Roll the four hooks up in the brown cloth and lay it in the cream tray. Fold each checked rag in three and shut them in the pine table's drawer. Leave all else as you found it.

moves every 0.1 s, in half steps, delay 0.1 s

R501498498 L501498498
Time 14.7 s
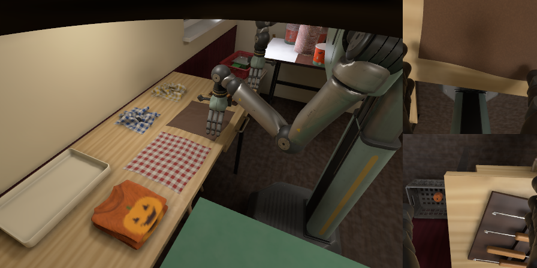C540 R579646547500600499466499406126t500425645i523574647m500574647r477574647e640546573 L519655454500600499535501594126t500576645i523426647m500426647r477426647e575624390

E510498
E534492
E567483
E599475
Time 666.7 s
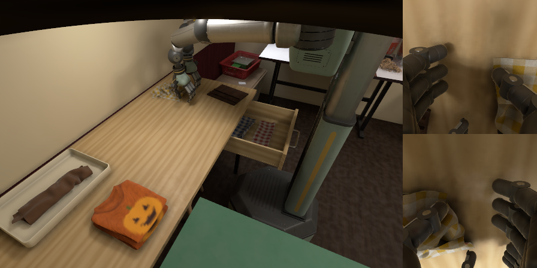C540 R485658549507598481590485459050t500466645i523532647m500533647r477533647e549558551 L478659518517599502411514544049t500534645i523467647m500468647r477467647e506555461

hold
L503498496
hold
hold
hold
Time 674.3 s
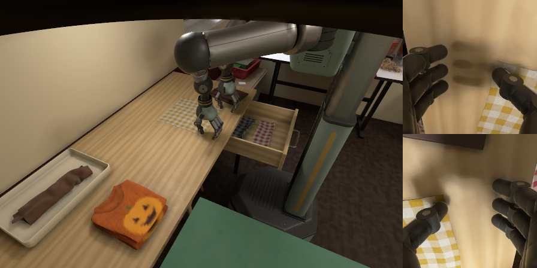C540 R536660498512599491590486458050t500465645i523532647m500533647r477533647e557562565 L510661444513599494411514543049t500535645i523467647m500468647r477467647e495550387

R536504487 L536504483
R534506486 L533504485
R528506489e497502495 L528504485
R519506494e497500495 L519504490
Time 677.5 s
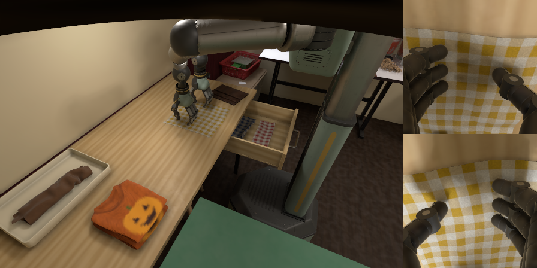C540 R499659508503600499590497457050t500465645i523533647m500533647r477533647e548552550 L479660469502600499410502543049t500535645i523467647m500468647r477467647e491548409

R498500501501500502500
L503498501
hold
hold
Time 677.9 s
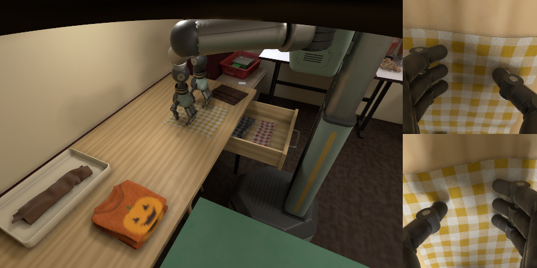C540 R499659508502600499590498457050t500465645i523533647m500533647r477533647e548553550 L479660469502600499410502543049t500535645i523467647m500468647r477467647e491548409

hold
R501500502 L502498504
R499500503 L503498505
L502498504
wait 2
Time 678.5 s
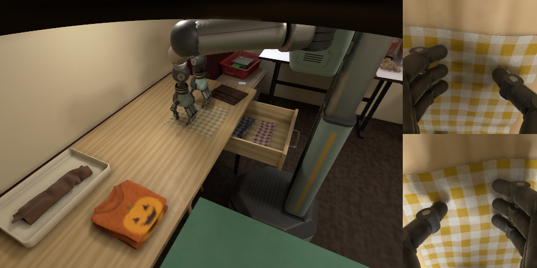C540 R498659509502600499590498457050t500465645i523533647m500533647r477533647e547553550 L479660470502600499410502543049t500535645i523467647m500468647r477467647e491548410

R503502501 L503502501
R501508502 L503508501
R501510502 L503512501
R501508502 L503510501
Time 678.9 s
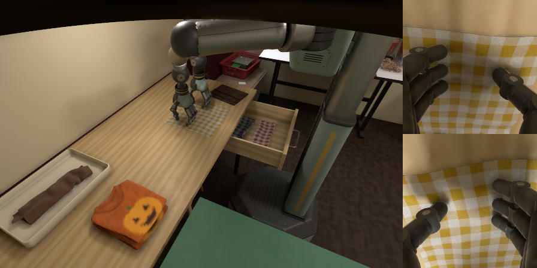C540 R498661509502600499590498457050t500465645i523533647m500533647r477533647e547553549 L479662470502600499410502543049t500535645i523467647m500468647r477467647e491549410

R501504502 L503504501
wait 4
Rt500502500i500499500m500498500r500498500 Lt500498500i500501500m500501500r500501500
Rt500503500i500498500 Lt500497500
Rt500507499i500496500m500496500r500496500 L503502501499500498500t500493499i500504500m500504500r500504500
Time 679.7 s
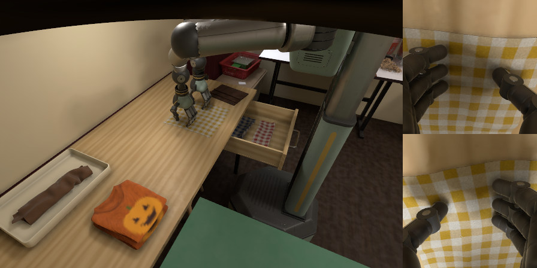C540 R498662509502600499590498457048t500466645i523532647m500532647r477532647e547554549 L479663470502600499410502543049t500534645i523468646m500468647r477468647e491550410

R504500503499500498500t500512498i500494499m500494499r500494499 Lt500489498i500506499m500506499r500506499
R504502503t500512498i500494499m500494499r500493499 L502502499t500489498i500506499m500506499r500506499
Rt500510498i500494499m500494499r500493499 Lt500490498i500506499m500506499r500506499
Rt500508498i500494499m500494499r500494499 L502500499499500498500t500492498i500506499m500505499r500506499
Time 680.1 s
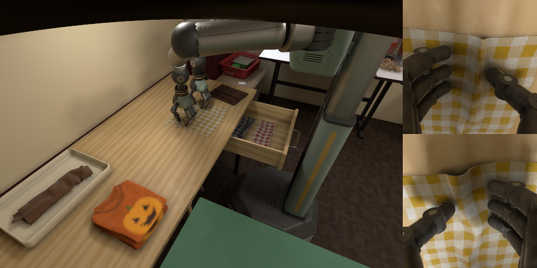C540 R498662509503600499590497457032t500477643i523526646m500526646r477526646e547554549 L479663470502600499410503543033t500524643i523473646m500473646r477473646e491550411

R503500501499500498500t500506499i500494500m500495500r500494500 Lt500493499i500506500m500505500r500506500
Rt500505500i500495500m500495500r500495500 L503500501i500505500m500505500
Rt500504500i500496500m500496500r500496500 Lt500495500i500504500m500505500r500504500
Rt500504500i500496500m500496500r500496500 L503500501499500498500t500496500i500504500m500505500r500504500
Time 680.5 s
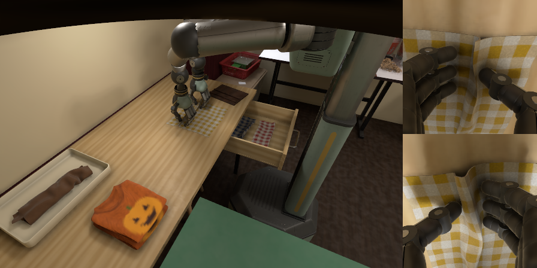C540 R498662509504600498590496457022t500482642i523521646m500521646r477521646e547555549 L479663470503600499410504543023t500519642i523478645m500478645r477478646e491550411

Rt500504500i500496500m500496500r500496500 Lt500496500i500504500m500504500r500504500
R502500499499500498500i500496500m500496500r500496500 Lt500496500i500504500m500504500r500504500
Rt500504500i500496500m500496500r500496500 Lt500496500i500504500m500504500r500504500
R503500501t500504499i500496499m500496499r500496499 L500500500500500500500t500496499i500504499m500504499r500504499
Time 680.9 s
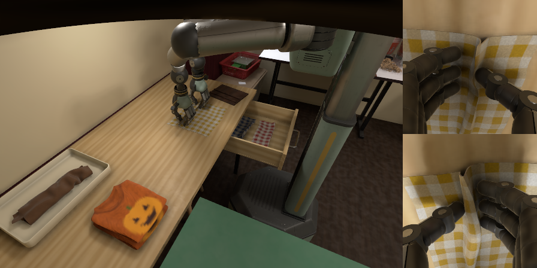C540 R498662509504600498590495457013t500486642i523516646m500517645r477517645e547555548 L479663470504600498410505543014t500514642i523482645m500483645r477482646e491550412

Rm500497500 Lt500496499i500504499m500504499r500504499
R501500502t500503500i500497500m500497500r500496500 Li500504500r500504500
R501500502499500498500t500503499i500497500m500497500r500497500 L503500501499500498500t500497500m500503500r500503500
Rt500503499r500497500
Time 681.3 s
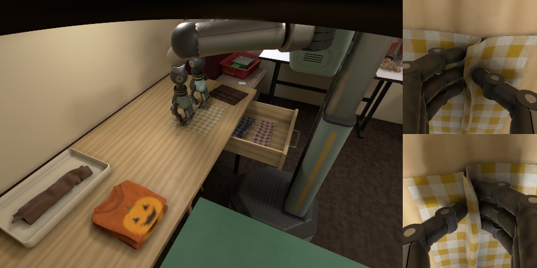C540 R498662509505600498590495457007t500489642i523513645m500514645r477514645e547555548 L479663470505600498410505543006t500511641i523487645m500486645r477487645e491550412

Rt500503499i500497499m500497499r500497499 Lt500498500i500502500m500503500r500502500
Rt500503500r500497500 Lt500497500i500503500r500503500
R503500501499500498500m500498500 Lm500503500
Rt500502500i500498500m500498500 L503502501499500498500
Rt500502499r500498500 Lt500497499i500502500m500503500r500502500
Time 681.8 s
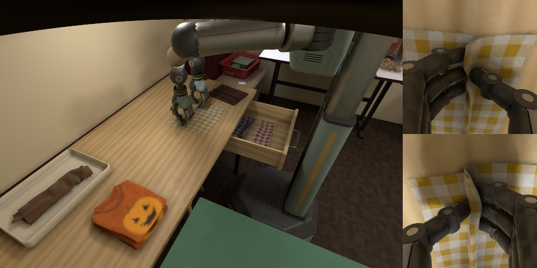C540 R498662509506600497590493457001t500492641i523510644m500511645r477510645e547555547 L479663470506600497410506543001t500508642i523489645m500489645r477490645e491550412

R503502501t500503499i500498500m500497500r500498500 Li500502500r500502500
Ri500498500 Li500502500r500502500
R503502501499500498500 Lt500497499i500502500m500503500r500502500
Rr500498500 L501502502
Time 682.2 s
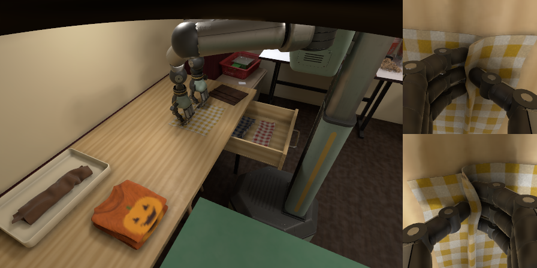C540 R498662509507600497590492457000t500493642i523508645m500510645r477509645e547555547 L479663470506600497410507543000t500508642i523492645m500490645r477492645e491550413

Ri500499500m500497499
Rt500504499 Lt500496499i500501500m500504499r500502499
Ri500499500 Li500501500
hold
Ri500499500m500496499 Li500501500r500501500
R503500501r500499500 L503502501
R503494501501500502500 L504494500i500501500
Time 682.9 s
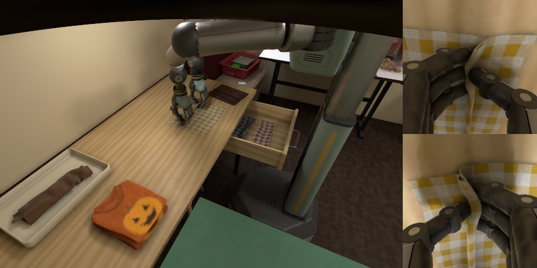C540 R498662509507600496590492457000t500493642i523507645m500511645r477508645e547555547 L479663470507600497410507543000t500507642i523493645m500490645r477494644e491550413

R504486500502500504500i500499500 L504486500501500502500t500496499m500505499
R506476499502500504500t500504499m500495499r500498500 L504476498502500504500i500501500r500501500
R506470499502500504500i500499500 L506468499502500504500t500495498
R506466499502500504500 L508464498502500504500i500501500m500506499
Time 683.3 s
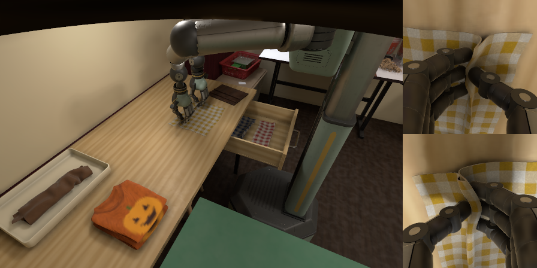C540 R498658509505600498590495457000t500493642i523506645m500511646r477507645e547552549 L479659470505600498410505543000t500507643i523494645m500490646r477494645e491548410

R507466501502500504500t500505498i500498499m500494498 L507464496500500504500i500501500r500501500
R508464498502500504500i500498500r500498499 L507464496500500504500t500495498m500506498
R510462497502500504500 L510462497500500504500i500501500r500502500
R512458498502500504500 L512456496500500504500t500494498m500506498
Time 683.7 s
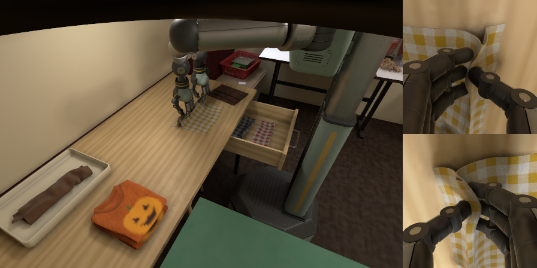C540 R499651508502600499590498457000t500493643i523505645m500511646r477506645e548549552 L480652469502600499410502543000t500507643i523495645m500490647r477494645e491545408

R513454495502500504500 L515454494500500504500i500501500
R515452494504500503500 L516452491500500504500m500507498
R518450495505502504500e500444500 L519450492502500504500i500501500
R518450495e501442497 L517450493502500504500t500494497r500502499
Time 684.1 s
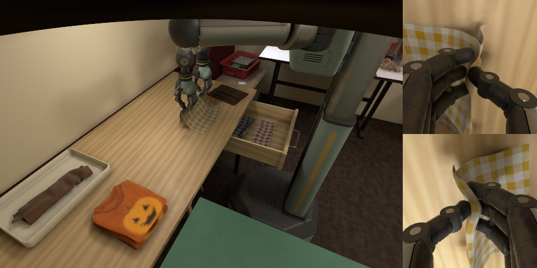C540 R502641507499600502590501457000t500493643i523504645m500511646r477506645e548543554 L483642467498600499410499543000t500506643i523495645m500489647r477495645e491540403

R518450495502500504500e504448500 L519450492500500504500e502470487
R519448497502500504500e506448499 L519448494498500505500i500501499m500508497e502460492
R520444498504500503500e507448501 L520444498500500504500e506448499
R523444501504500503500e511442499 L523444501500500504500e508444502
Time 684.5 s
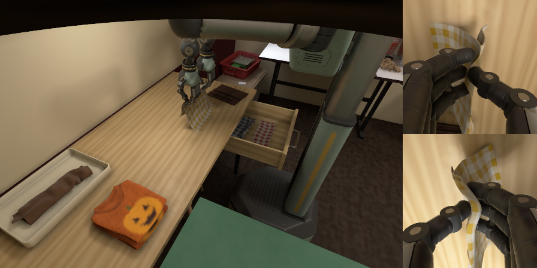C540 R506629506496600504590505457000t500493643i523504645m500511646r477506645e550527555 L487630466494600500410495543000t500506643i523497644m500490647r477495645e493529399

R524446503504500503500e514442501 L524446503500500504500e510442506
R526452506504500503500e515458508 L525454505500500504500e508452507
R525462509502500504500e514474513 L526464506500500504500e505472509
R525476513 L526476511
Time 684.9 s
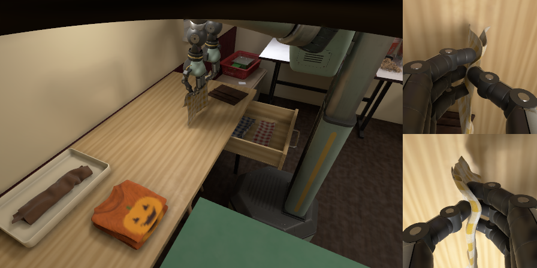C540 R511619507494600507590509457000t500493643i523504645m500511646r477506645e553517557 L492620467491600501410491543000t500506643i523497644m500490647r477495645e495519400

R526486518 L527484517
R528490523 L528488523e502482533
R532488530 L532488530e504470541
R536488537501500502500 L535488536e504474546
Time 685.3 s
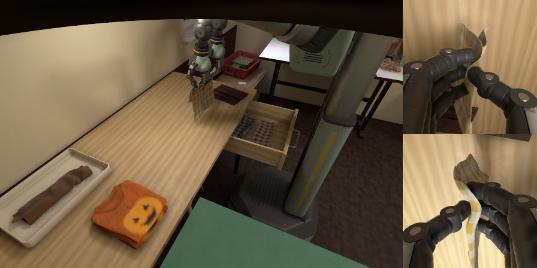C540 R516616511494600507590509457000t500493643i523504645m500511646r477506645e556515561 L496617471491600501410491543000t500506643i523497644m500490647r477495645e495517403

R537492539 L537490539501500502500
R538494541 L538494541
R535492544 L537494544
R535492544 L537494544
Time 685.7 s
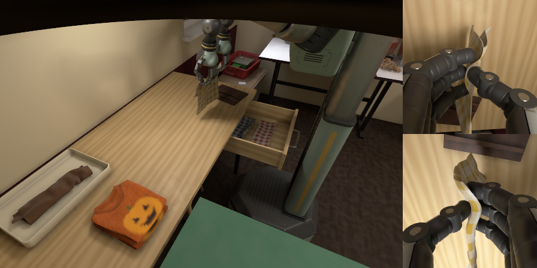C540 R524615521493599507590510457000t500493643i523504645m500511646r477506645e564513572 L505615481490599501410490543000t500506643i523497644m500490647r477495645e496513417

R535494544 L534494543
R534496541 L533494539
R529496537 L531494536
R526494531503500501500e528492523 L527496529501500502500
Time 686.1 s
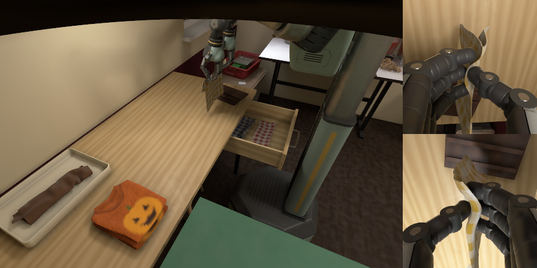C540 R530614529492599507590510457000t500493643i523504645m500511646r477506645e570513578 L511614489490599501410490543000t500506643i523497644m500490647r477495645e496512425

R522494524e524492519 L521496523
R511496512e513498511 L511496512
hold
hold
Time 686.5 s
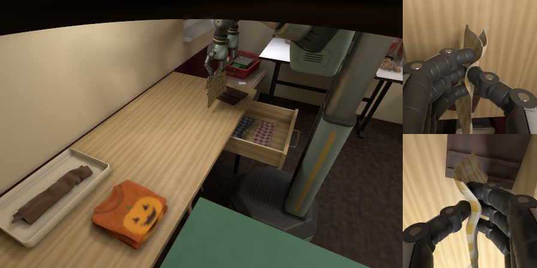C540 R533613533492599508590511457000t500493643i523504645m500511646r477506645e576512582 L514614494489599501410489543000t500506643i523497644m500490647r477495645e498512431

R501498497
hold
hold
L503498496
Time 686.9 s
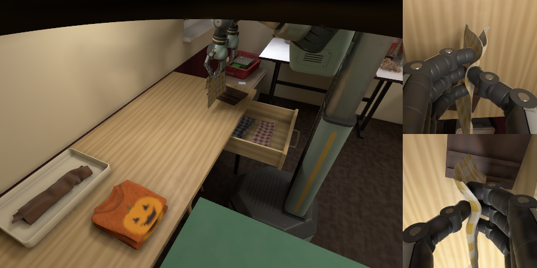C540 R533613533492599508590511457000t500493643i523504645m500511646r477506645e575512582 L514614494489599501410489543000t500506643i523497644m500490647r477495645e498512431

hold
R501498497
hold
L501500497
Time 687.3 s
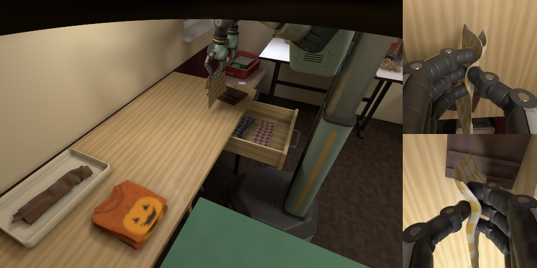C540 R533613533492599508590511457000t500493643i523504645m500511646r477506645e575512582 L514614493489599501410489543000t500506643i523497644m500490647r477495645e498512431

hold
hold
hold
hold
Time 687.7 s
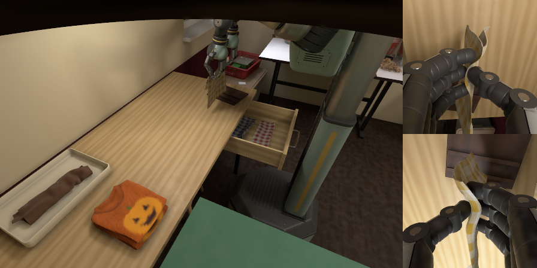C540 R533613533492599508590511457000t500493643i523504645m500511646r477506645e575512582 L514614493489599501410489543000t500506643i523497644m500490647r477495645e498512431

hold
hold
hold
hold
hold
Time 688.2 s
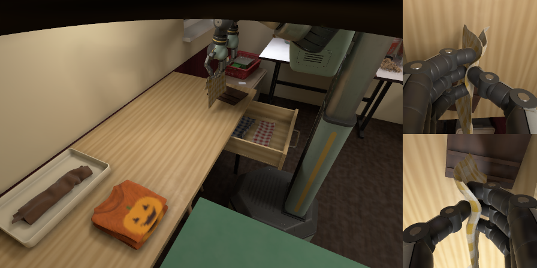C540 R533613533492599508590511457000t500493643i523504645m500511646r477506645e575512582 L514614493489599501410489543000t500506643i523497644m500490647r477495645e498512431

hold
hold
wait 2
B497500500
B488500500
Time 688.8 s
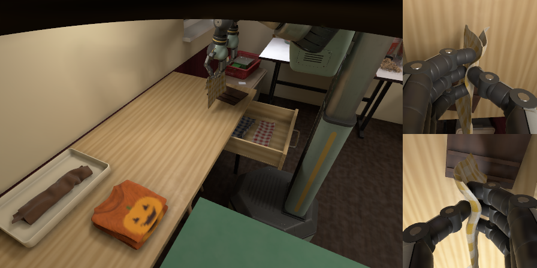C540 R533613533492599508590511457000t500493643i523504645m500511646r477506645e575512582 L514614493489599501410489543000t500506643i523497644m500490647r477495645e498512431

B475500500
B463500500
B452500500
B444500500
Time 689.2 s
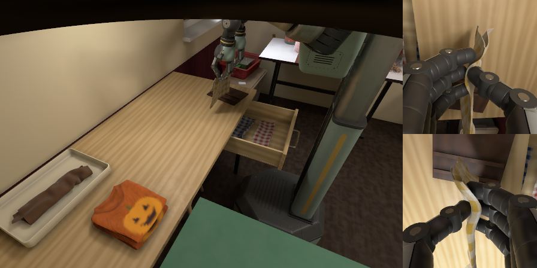C540 R544613528492599508590510457000t500493643i523504645m500511646r477506645e584511578 L525614488489599501410490543000t500506643i523497644m500490647r477495645e507512427

B440500500
R500500500 B439500501
L496502500 B438500501
B443500500
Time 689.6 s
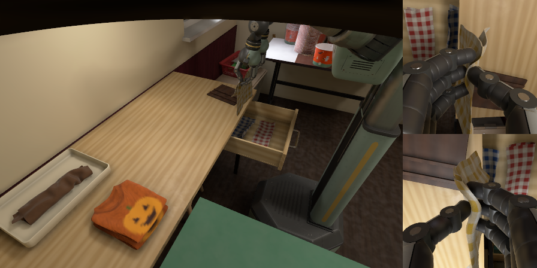C540 R569613516492599508590511457000t500493643i523504645m500511646r477506645e607512567 L550614476489599501410489543000t500506643i523497644m500490647r477495645e530512415

B449500500
B460500500
B469500500
B482500500
